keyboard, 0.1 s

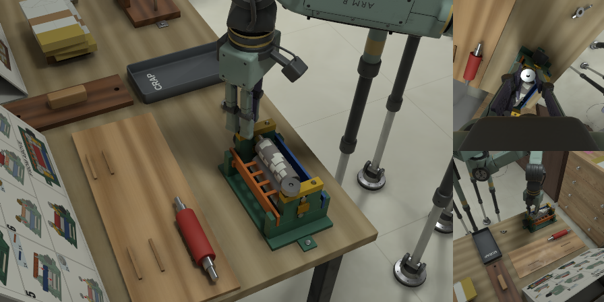R 45 611 665, 0 100 0, 54 0 84, 25. Camera 1514, 2 72 70, 100 -2 0

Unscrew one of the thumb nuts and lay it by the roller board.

> x5
